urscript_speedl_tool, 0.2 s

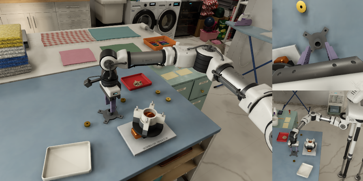R -77 525 583, 1 100 0, -50 1 87, 46. Base. Camera 582, 4 60 80, 100 -7 0

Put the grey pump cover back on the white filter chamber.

speedl(in_tool([0.001, 0.000, 0.081, 0.00, 0.00, 0.00]), a=5)
rq_move(148)
set_base([0.000, 0.000, 0.00])
